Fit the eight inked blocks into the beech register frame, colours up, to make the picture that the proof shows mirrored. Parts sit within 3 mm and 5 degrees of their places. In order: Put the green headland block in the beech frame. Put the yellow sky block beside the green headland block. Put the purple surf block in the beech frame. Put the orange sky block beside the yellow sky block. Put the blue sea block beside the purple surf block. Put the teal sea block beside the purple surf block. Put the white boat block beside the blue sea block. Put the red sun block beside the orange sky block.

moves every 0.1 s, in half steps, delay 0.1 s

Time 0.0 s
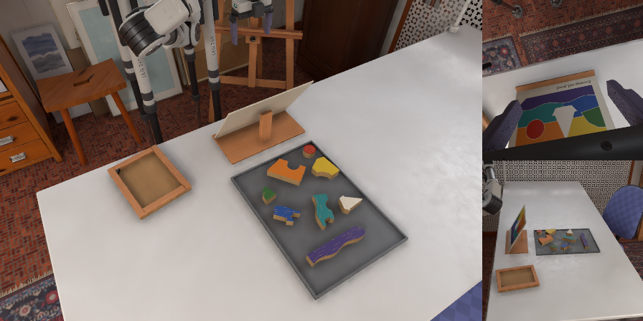C550 R510641497500600500587500549110e440609447

hold
Re487486508
Re469462525
Re458446539
Re455442547
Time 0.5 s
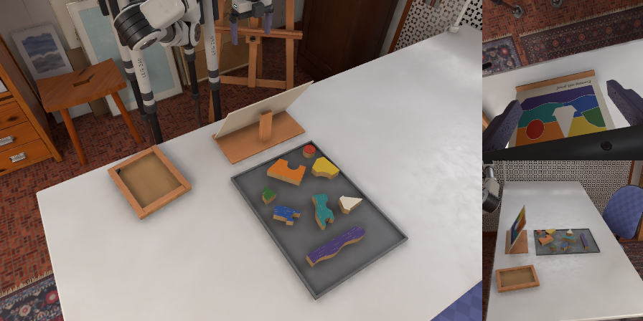C550 R510641497500600500587500549110e435603451

Re461448546
hold
Re490488512
hold
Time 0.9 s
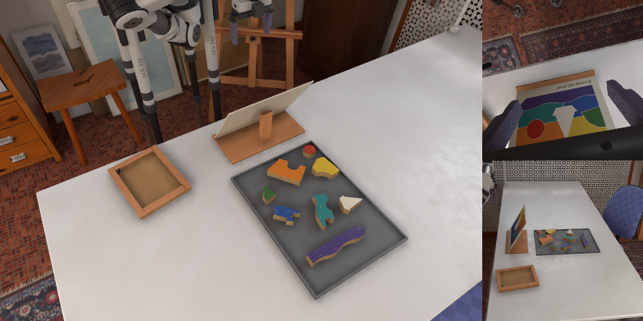C550 R510641497500600500587500549110e430596457

hold
hold
hold
B502502499
B506508497
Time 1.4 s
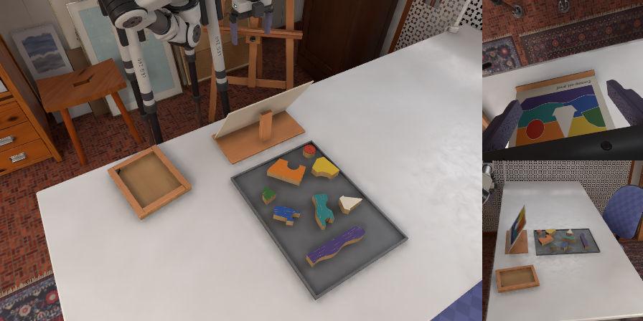C550 R510641497500600500587500549110e430596458

B511515495
B516522492
B520527490
B525532488
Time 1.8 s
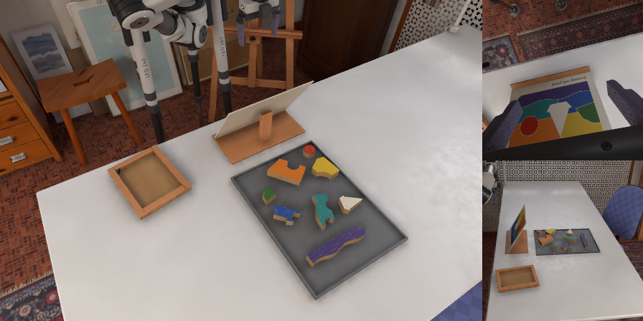C550 R518641494500600500588500547110e437596456

B528536487
B531540485
B532542485
B533543484
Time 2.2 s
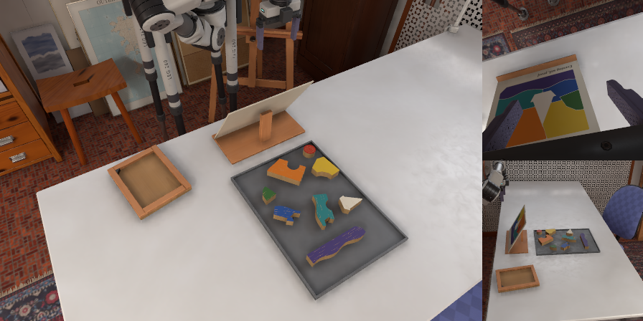C550 R535641487500600500590500543110e452596453

B532543484
B531542484
B530539486
B528536487
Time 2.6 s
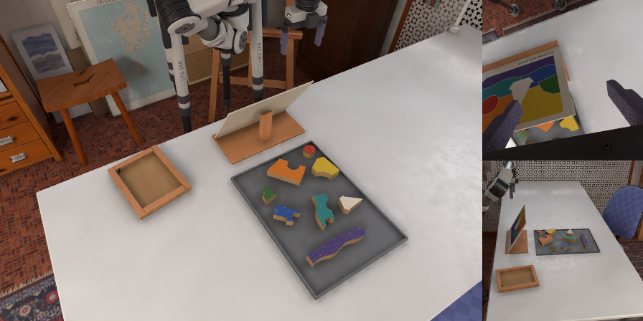C550 R552641479500600500592500539110e468596449

B524532488
B520527490
B516521492
B511514495
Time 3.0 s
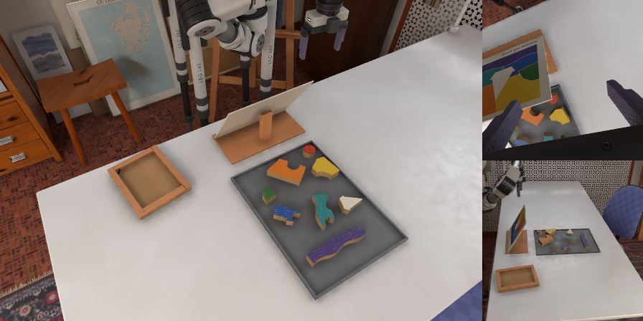C550 R563641473500600500593500537110e478596445

B506507497
hold
hold
hold
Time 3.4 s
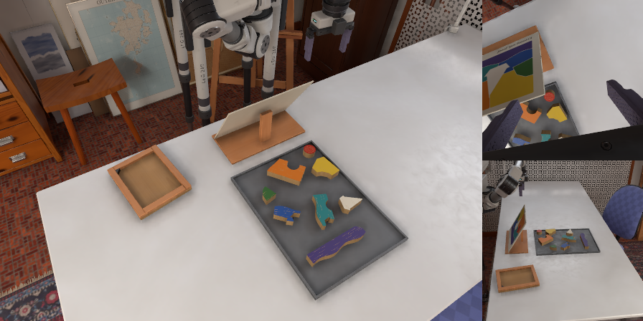C550 R565641472500600500593500536110e480596445

hold
R500498500
R500488500e500488500
R500472500e500472500
R500456500e500458500
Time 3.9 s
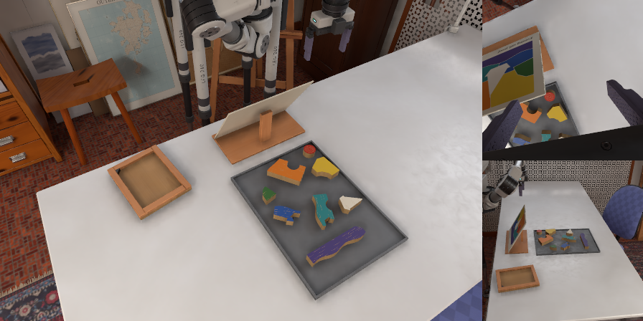C550 R565640472500600500593500536110e480593445

R500448500e500454500
R500446500e502454501
R500454500e500456500
R500468500e498458499
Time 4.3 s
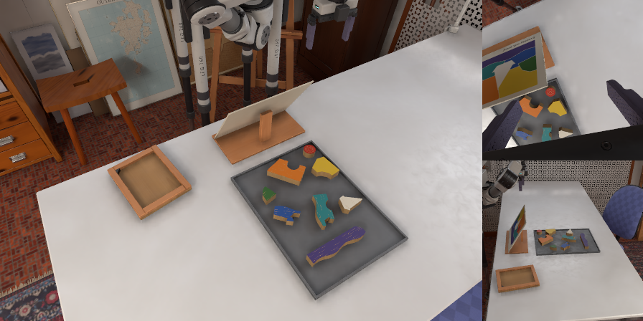C550 R565629472500600500593500536110e480584445

R500486500e498474499
hold
hold
hold
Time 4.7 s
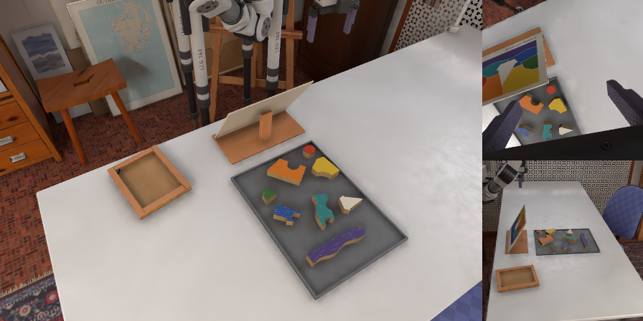C550 R565627472500600500593500536110e480581445

hold
R495512485500502500460e498524482
R488526466500506500460e494550465
R483540449500508500460e489576450
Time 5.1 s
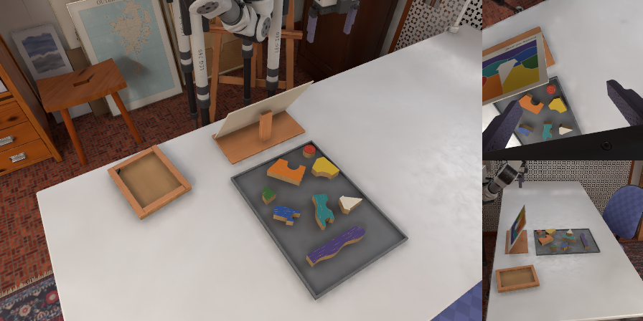C550 R564628470500600500594500535110e479586441

R478548438500512500500e478578460
R475560424500512500460e462570478
R471568412500514500471
R467572407500514500500e445548507
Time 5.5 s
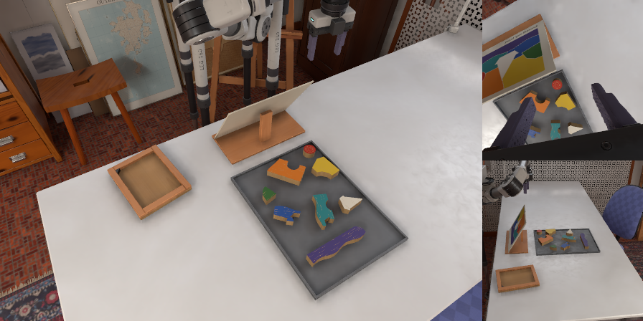C550 R560639457500600500596499528059e472601436

R467574407499512502500e446538513
R466574409497512501500e451538513
R463574410497512501500e455544511
R458576411498514499500
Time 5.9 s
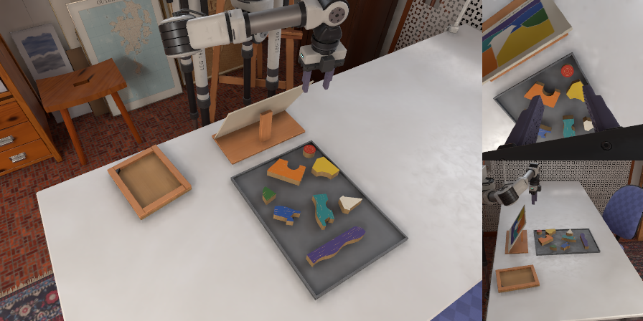C550 R552654438500600500598500519051e462609438

R456578414500514500500
R452578416500512500500
R448578421497512501500
R445578424497514501500
